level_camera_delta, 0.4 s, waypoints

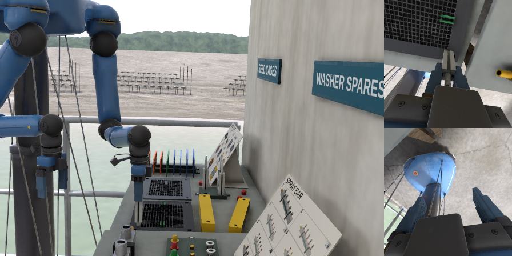R -458 464 1340, 0 100 0, -37 0 -93, 94. L -174 503 1413, 0 100 0, 5 0 -100, 25. Base. Camera 1459, 1 17 99, 100 -4 0

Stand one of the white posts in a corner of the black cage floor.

R500500500 L489501482499500500489 B500500500
